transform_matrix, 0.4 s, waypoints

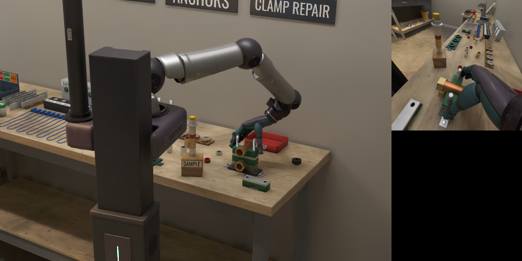R 492 -200 90, -46 10 -88, 21 98 0, 96, tips 15 -12 123, 21 105 124, 4 106 125, -12 107 121, -28 105 102. Base. Camera -1503 -717 969, 88 31 -37, 34 -94 0
matrix: -0.861 0.214 -0.462 0.492 0.188 0.977 0.102 -0.200 0.473 0.001 -0.881 0.090; gripper: 0.096; thumb: 0.015 -0.012 0.123; index: 0.021 0.105 0.124; middle: 0.004 0.106 0.125; ring: -0.012 0.107 0.121; little: -0.028 0.105 0.102
base: 0.000 0.000 0.000

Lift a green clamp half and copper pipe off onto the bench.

matrix: -0.861 0.213 -0.461 0.492 0.188 0.977 0.101 -0.200 0.472 0.000 -0.881 0.088; gripper: 0.081; thumb: 0.015 -0.002 0.125; index: 0.021 0.095 0.125; middle: 0.004 0.094 0.125; ring: -0.012 0.094 0.121; little: -0.028 0.096 0.107
